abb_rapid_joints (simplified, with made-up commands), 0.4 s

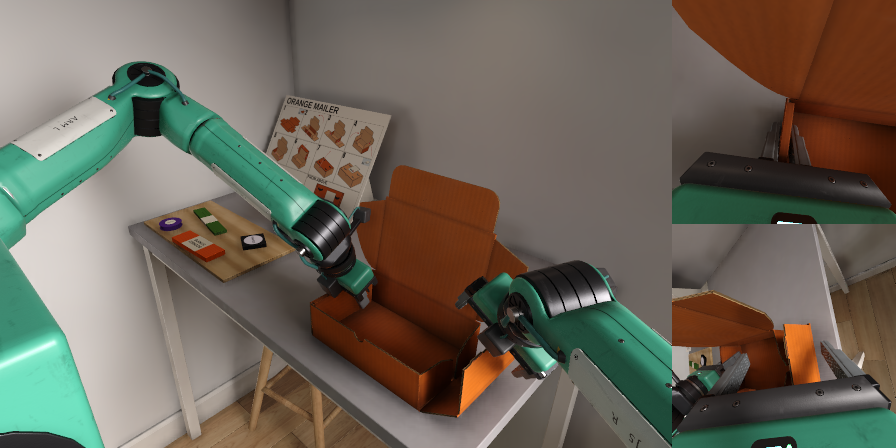R joints 83 57 -83 114 -102 51 68, 620 -175 102, 45 49 -74, 0 -83 -55, 105. L joints 108 23 -123 106 -112 62 89, 635 94 24, 47 7 -88, -2 -100 -9, 13. Torso joints 516. Base. Camera 122 -395 525, 62 65 -44, 72 -69 -2
T_ROB_R: MoveAbsJ [82.5,57.1,-83.4,114.1,-101.9,50.6,67.9], v10, fine, tool0;
T_ROB_R: g_MoveTo 104.8;
T_ROB_L: MoveAbsJ [108.4,22.9,-123.4,105.7,-112.1,61.7,88.6], v10, fine, tool0;
T_ROB_L: g_MoveTo 13.4;
Set_torso [515.7];
Set_base [0.0,0.0,0.0];

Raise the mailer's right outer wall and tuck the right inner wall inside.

T_ROB_R: MoveAbsJ [78.0,57.7,-81.8,110.5,-89.0,45.7,57.2], v60, fine, tool0;
T_ROB_R: g_MoveTo 107.8;
T_ROB_L: MoveAbsJ [108.2,22.6,-123.7,105.9,-113.2,61.9,89.5], v10, fine, tool0;
T_ROB_L: g_MoveTo 11.3;
